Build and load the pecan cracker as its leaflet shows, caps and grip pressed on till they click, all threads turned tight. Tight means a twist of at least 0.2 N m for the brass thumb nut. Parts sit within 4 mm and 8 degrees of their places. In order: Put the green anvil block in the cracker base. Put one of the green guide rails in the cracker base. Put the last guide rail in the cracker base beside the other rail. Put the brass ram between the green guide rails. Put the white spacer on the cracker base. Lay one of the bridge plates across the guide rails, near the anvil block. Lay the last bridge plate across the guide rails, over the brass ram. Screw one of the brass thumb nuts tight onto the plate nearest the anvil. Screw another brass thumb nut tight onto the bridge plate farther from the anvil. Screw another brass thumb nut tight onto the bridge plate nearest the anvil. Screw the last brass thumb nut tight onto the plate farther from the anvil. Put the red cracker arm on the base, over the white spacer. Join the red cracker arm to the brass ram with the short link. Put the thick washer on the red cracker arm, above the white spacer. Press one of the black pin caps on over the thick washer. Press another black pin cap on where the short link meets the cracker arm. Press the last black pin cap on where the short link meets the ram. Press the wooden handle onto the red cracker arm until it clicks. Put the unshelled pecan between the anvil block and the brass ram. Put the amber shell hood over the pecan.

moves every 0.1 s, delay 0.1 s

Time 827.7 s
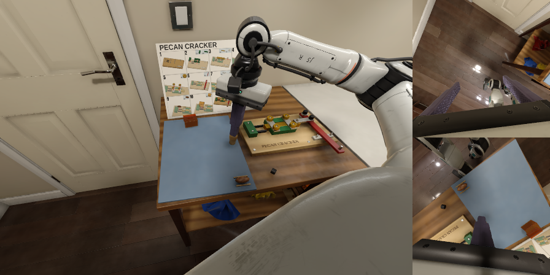C546 R523588342499600500417500556000e594539324 L390566250500600501566499575128e378516177 E471546

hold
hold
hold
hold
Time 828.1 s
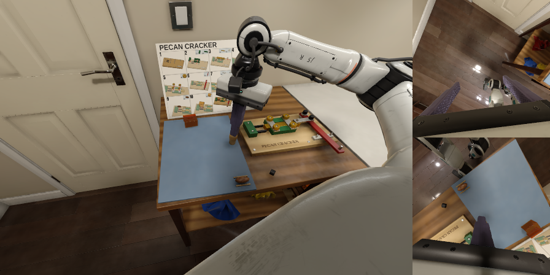C546 R523588342499600500417500556000e594539324 L390566250500600501566500575128e378516177 E471546

hold
R502501498500497500528
R506503496500492500500
R511505492500485500500
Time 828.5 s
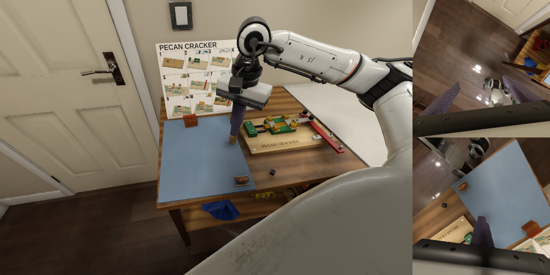C546 R523588341499600500416500555000e595539324 L390566250500600501566500575128e378516177 E471546

R516508488500478500500
R520510485501472500500
R523511483501469500500
R524511482500468500500
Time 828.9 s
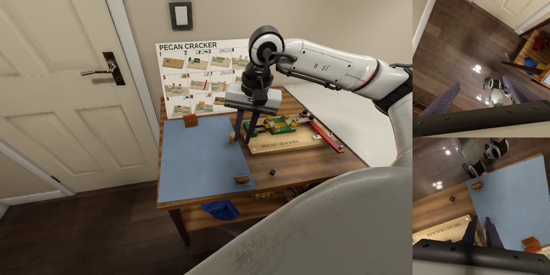C546 R530591336499600500403499525028e602539319 L390566250500600501566500575128e378516177 E471546

R524511482500467500500
R524511483500467500500
R524511483500467500500
R524512482500467500500
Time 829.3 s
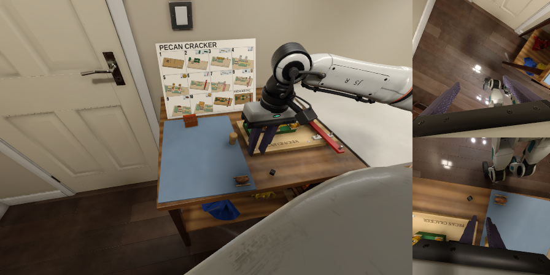C546 R541597328499600501403499475028e614538308 L390566250500600501566499575128e378516177 E471546

R523512482500468499500
R521510484501471499500
R518508487500475500500
R512505491500483500500
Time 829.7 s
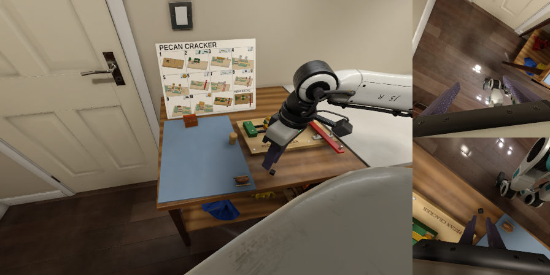C546 R551602321499600502426500433028e623535296 L390566250500600501566499575128e378516177 E471546

R507503495500490500500
R503502497500495500500
hold
hold
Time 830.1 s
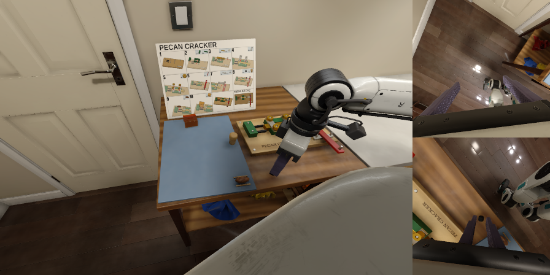C546 R555603318499600501440500420028e626533290 L390566250500600501566500575128e378516177 E471546

hold
R500503500
R500506500
R501511499
R501514499
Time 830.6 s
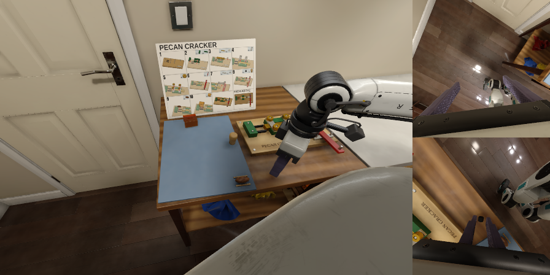C546 R555605318499600501440500420028e625533290 L390566250500600501566500575128e378516177 E471546

R500512500
R500508500
hold
hold
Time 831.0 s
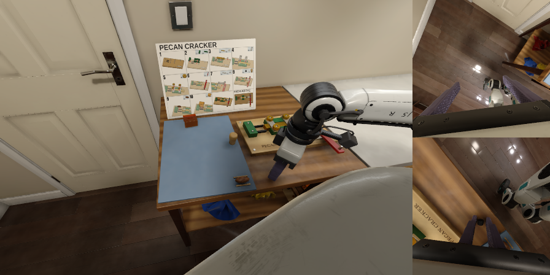C546 R555610317499600501440500420028e625533290 L390566250500600501566500575128e378516177 E471546

R499500500500500500479
hold
hold
hold
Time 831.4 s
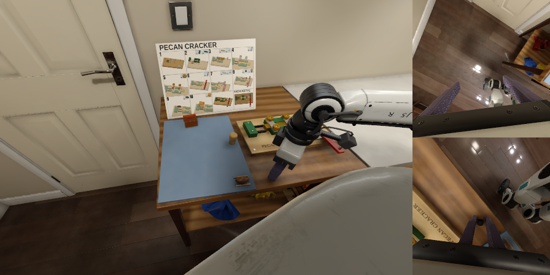C546 R555610317499600501440500420028e625533290 L390566250500600501566500575128e378516177 E471546

hold
hold
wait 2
R500496500
R500490500
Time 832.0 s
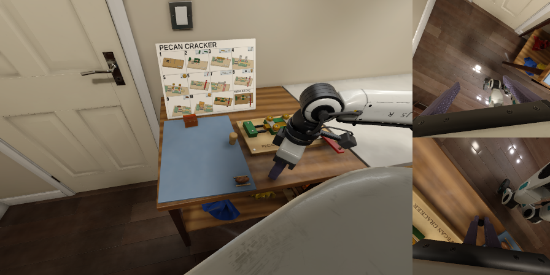C546 R555610317499600501440500420017e625533290 L390566250500600501566500575128e378516177 E471546

R501483500
R501479500
R500482500
R499489500
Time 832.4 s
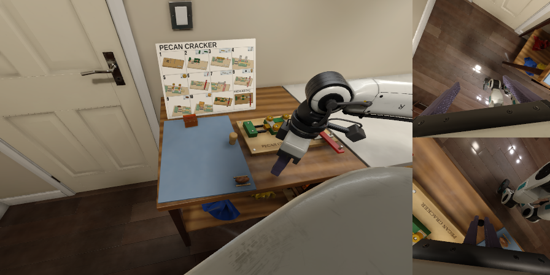C546 R555603317499600501440500420017e626532289 L390566250500600501566500575128e378516177 E471546

R496495501499499498500
R493499502498497495500
R487502504496495491500
R481503506495494488500
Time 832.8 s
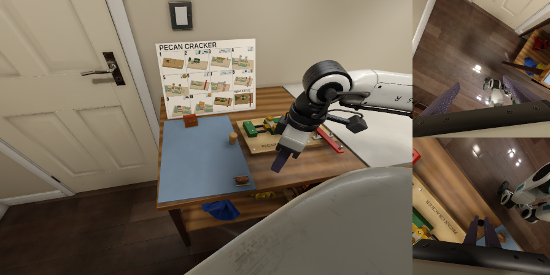C546 R553600318502600500441501419017e623534295 L390566250500600501566500575128e378516177 E471546

R474503509494492484500e443521563
R469503510492490481500e429515562
R467503510492489479500e424507552
R467502510492489480500e423492539
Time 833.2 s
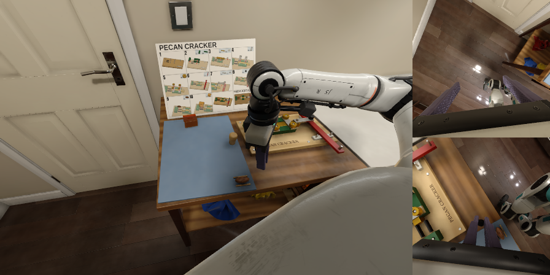C546 R542601321526596491452505412017e599543321 L390566250500600501566500575128e378516177 E471546

R467501510493488480500e422477529
R467501511493488480500e420473518 Le500503499
R467501512493489481500e418474507
R468500512493490482500e419479497
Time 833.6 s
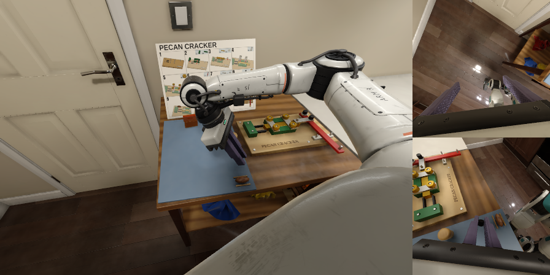C546 R528602326558580487470506405017e563536334 L390567250500600501566500575128e378517177 E471546

R472500510494491484500e425483488
R476501508495492487500e437488483
R483500506496494491500e455496485
R490500504498496495500e474496489
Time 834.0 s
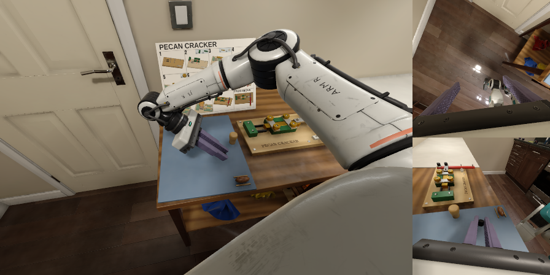C546 R515602331578561488484501401017e530528330 L390566250500600500566500575128e378516177 E471546

R496505502
R499509501
R500509500
R500507500
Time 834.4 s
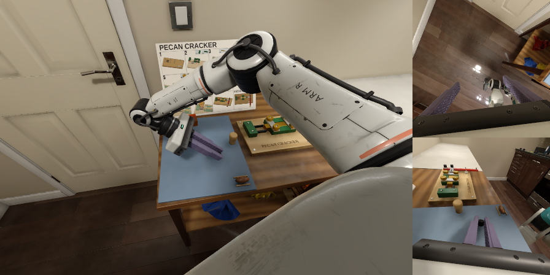C546 R513604332581557490488500401017e523529327 L390566250500600501566500575128e378516177 E471546

R500506499
R500504499
R500502500
hold
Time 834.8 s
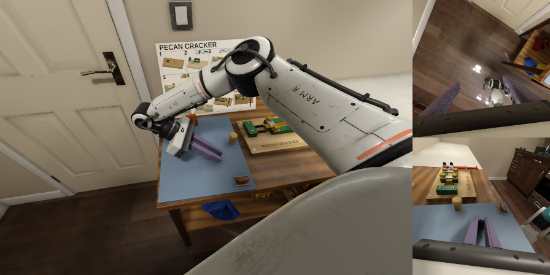C546 R513606332581557490488500401017e522530327 L390566250500600501566500575128e378516177 E471546

hold
R500501500500500500513
hold
hold
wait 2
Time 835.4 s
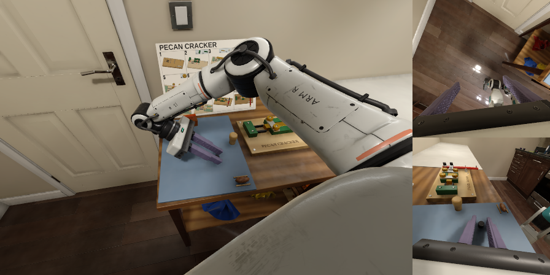C546 R513606332582557490488500401030e522530327 L390566250500600501566500575128e378516177 E471546

hold
R500498500
R500493501
R500490500
R500490500
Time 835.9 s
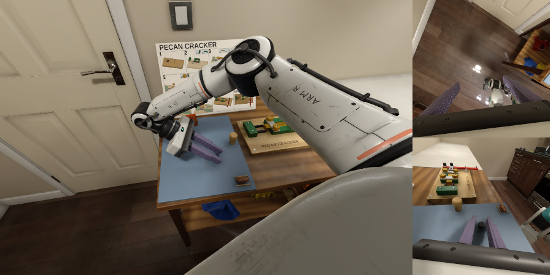C546 R513605332581557490488500401030e522530327 L390566250500600501566500575128e378516177 E471546

R500493500500500502500
R500497500500500505500
R500499500501500510500
R500500500502500517500
